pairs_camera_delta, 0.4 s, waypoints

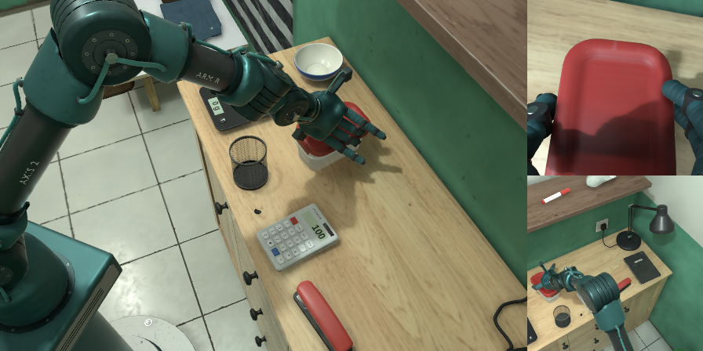R 174 -121 1072, 56 7 82, 60 65 -46, 89, tips 0 -56 144, 35 99 132, 12 46 147, -12 56 146, -35 99 132. Camera 1691, -5 -59 -81

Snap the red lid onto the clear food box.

position x=-4 y=+6 z=+8 rotation rx=-0.7 ry=+1.9 rz=-1.4 grip=-16 thumb thumb_x=+0 thumb_y=+3 thumb_z=+0 index index_x=+0 index_y=+0 index_z=-1 middle middle_x=+0 middle_y=+0 middle_z=+0 ring ring_x=+0 ring_y=-4 ring_z=+0 little little_x=+0 little_y=+1 little_z=-1
